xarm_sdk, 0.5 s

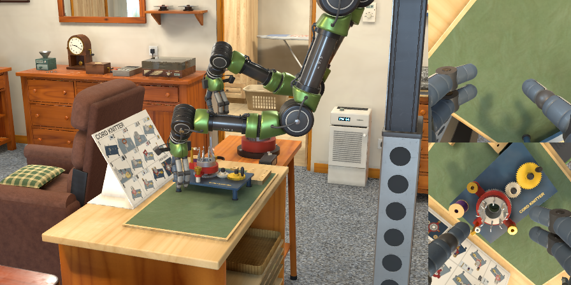R 547 -35 307, -6 -7 -100, -77 64 0, 59, tips 0 -39 146, 12 37 147, -12 37 146. L 565 290 148, 0 0 -100, 64 -77 0, 45, tips 0 32 146, 12 -31 147, -12 -30 147. Base. Camera -162 1936 795, 33 -90 -28, -94 -34 -1
right.set_servo_cartesian([547.0, -34.7, 306.6, 180.0, -5.3, -129.6])
right.set_gripper_position(400)
right.move_thumb(0.0, -39.0, 145.7)
right.move_index(11.5, 37.4, 146.6)
right.move_middle(-11.5, 37.4, 146.2)
left.set_servo_cartesian([564.7, 289.8, 147.6, -179.7, -0.1, 40.1])
left.set_gripper_position(304)
left.move_thumb(0.0, 31.8, 145.5)
left.move_index(11.5, -30.6, 146.7)
left.move_middle(-11.5, -30.2, 146.7)
base.move(0.0, 0.0, 0.0)

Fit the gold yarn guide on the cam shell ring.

finish()
